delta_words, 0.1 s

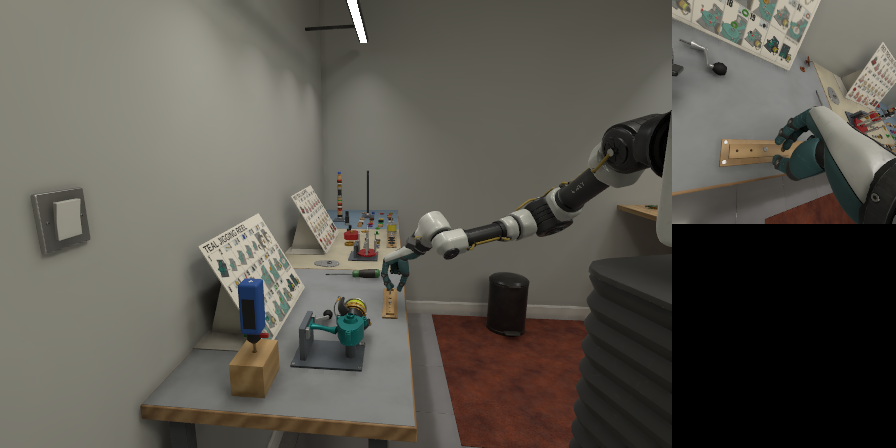R 167 429 1092, -3 100 2, -79 -4 61, 14, tips 15 33 124, 24 62 126, 7 62 125, -10 40 66, -21 39 59. Base. Camera 1300, 0 21 98, 100 2 0

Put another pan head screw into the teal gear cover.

R left 7 down 14 near 2 close 1t500500500i500500500m500499500r500500500l499500500 B500500500
